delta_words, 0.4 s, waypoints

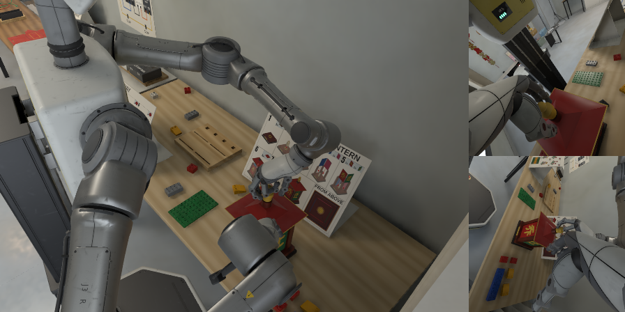R 99 698 438, 52 85 -4, -17 15 97, 104, tips 9 -10 133, 25 112 135, 7 113 135, -11 113 131. L 107 754 688, 0 100 1, 99 0 14, 44, tips 13 -20 134, 26 -79 135, 7 -81 134, -11 -44 67. Base. Camera 1031, 1 67 74, 100 -1 0

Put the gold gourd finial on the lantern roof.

R right 0t500500500i500500500 L right 0 close 5t501497500i498501500m500503500r500501505
